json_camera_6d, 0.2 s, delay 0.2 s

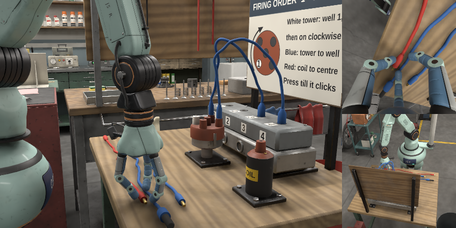R -61 165 705, 3 98 21, 95 -9 31, 38, tips 0 -16 147, 28 15 146, -29 15 146. Base. Camera 326, -1 -98 -21
{"arm": {"position": [-0.061, 0.165, 0.705], "rotation": [-0.322, -0.194, 0.927, 0.946, -0.093, 0.310], "gripper": 0.038, "thumb": [0.000, -0.016, 0.147], "index": [0.028, 0.015, 0.146], "middle": [-0.029, 0.015, 0.146]}, "base": [0.000, 0.000, 0.000]}

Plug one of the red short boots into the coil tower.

{"arm": {"position": [-0.063, 0.175, 0.707], "rotation": [-0.323, -0.196, 0.926, 0.946, -0.076, 0.314], "gripper": 0.003, "thumb": [0.000, -0.011, 0.143], "index": [0.016, 0.009, 0.142], "middle": [-0.016, 0.009, 0.142]}, "base": [0.000, 0.000, 0.000]}
